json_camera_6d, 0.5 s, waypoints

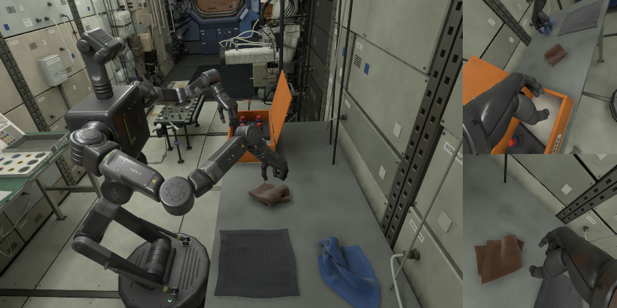R 162 89 1023, 1 82 57, 100 0 -2, 32, tips 15 15 124, 15 80 126, 6 43 74, -10 41 66, -22 39 60. L -18 -153 1306, 8 83 55, -72 -33 61, 36, tips 15 -22 124, 24 -72 125, 6 -72 125, -10 -40 66, -21 -39 60. Base. Camera 797, -7 -83 -55
{"right": {"position": [0.162, 0.089, 1.023], "rotation": [0.019, -0.571, 0.820, 1.000, 0.004, -0.021], "gripper": 0.032, "thumb": [0.015, 0.015, 0.124], "index": [0.015, 0.080, 0.126], "middle": [0.006, 0.043, 0.074], "ring": [-0.010, 0.041, 0.066], "little": [-0.022, 0.039, 0.060]}, "left": {"position": [-0.018, -0.153, 1.306], "rotation": [-0.692, 0.440, -0.573, -0.718, -0.333, 0.612], "gripper": 0.036, "thumb": [0.015, -0.022, 0.124], "index": [0.024, -0.072, 0.125], "middle": [0.006, -0.072, 0.125], "ring": [-0.010, -0.040, 0.066], "little": [-0.021, -0.039, 0.060]}, "base": [0.000, 0.000, 0.000]}

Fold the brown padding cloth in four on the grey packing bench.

{"right": {"position": [0.177, 0.104, 1.041], "rotation": [0.361, -0.554, 0.750, 0.931, 0.260, -0.256], "gripper": 0.019, "thumb": [0.015, 0.023, 0.124], "index": [0.015, 0.069, 0.125], "middle": [0.006, 0.043, 0.075], "ring": [-0.010, 0.041, 0.066], "little": [-0.021, 0.039, 0.060]}, "left": {"position": [-0.018, -0.153, 1.306], "rotation": [-0.692, 0.440, -0.572, -0.717, -0.332, 0.612], "gripper": 0.036, "thumb": [0.015, -0.021, 0.124], "index": [0.024, -0.072, 0.125], "middle": [0.006, -0.072, 0.126], "ring": [-0.010, -0.040, 0.065], "little": [-0.021, -0.039, 0.060]}, "base": [0.000, 0.000, 0.000]}
